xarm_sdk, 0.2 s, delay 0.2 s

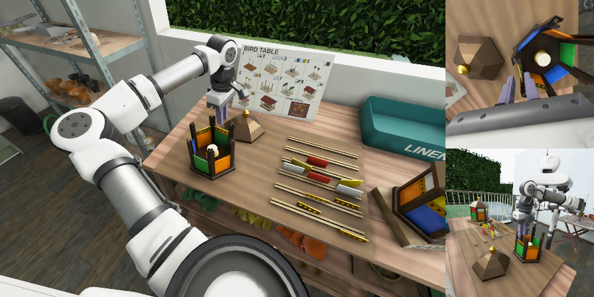R 734 106 174, 0 0 -100, -95 33 0, 20. Base. Camera 247 14 577, 65 12 -75, 18 -98 0
arm.set_servo_cartesian([733.7, 106.1, 174.5, -179.8, -0.2, -109.1])
arm.set_gripper_position(157)
base.move(0.0, 0.0, 0.0)

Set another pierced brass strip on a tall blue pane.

arm.set_servo_cartesian([686.7, 34.4, 205.3, -179.8, -0.1, -109.1])
base.move(-0.2, -0.2, 0.0)
